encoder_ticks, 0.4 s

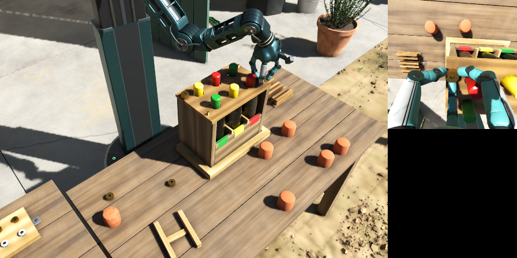R joints -32 34 91 26 -93 147, 487 307 290, 0 0 -100, -27 -96 0, 25, tips 0 -21 151, 18 10 151, -18 10 151. Torso joints 744. Base. Camera 1212 -408 1037, -60 35 -72, 51 86 0
1688,2440,3086,2342,984,3717,25,0,-21,151,18,10,151,-18,10,151,744,0,0,2048

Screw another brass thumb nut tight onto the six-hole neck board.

1712,2497,2978,2500,859,3426,7,0,-9,146,2,2,143,-1,1,143,743,0,0,2048
